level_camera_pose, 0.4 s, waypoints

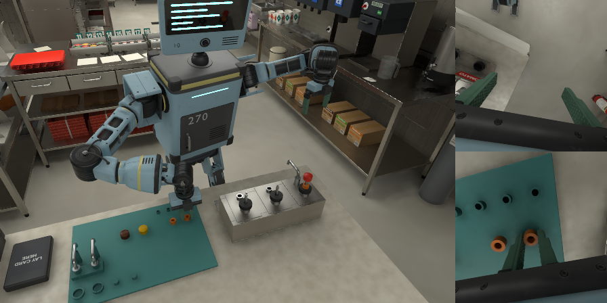R -139 882 757, 0 100 0, 94 0 34, 22. L 384 610 1130, 0 100 0, 84 0 54, 110. Base. Camera 906, 1 60 80, 100 -2 0
R465720439500600500594500534022 L596652532500600500584500554110 B500500500

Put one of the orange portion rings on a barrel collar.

R465718439500600500594500534000
